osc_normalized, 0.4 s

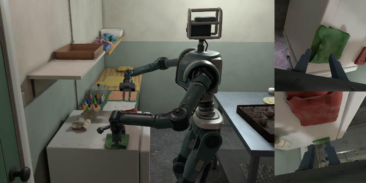R 487 -174 128, 0 77 -64, -100 0 0, 28. L 491 304 68, 10 -53 -84, 15 -83 54, 44. Base. Camera 291 1581 773, 6 -95 -32, -100 -7 0

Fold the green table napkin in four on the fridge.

[0.000, 0.000, 0.000, 0.000, 0.000, 0.000, 0.49, 0.023, -0.066, -0.043, 0.377, 0.057, -0.106, 0.19, 0.000, 0.000, 0.000]
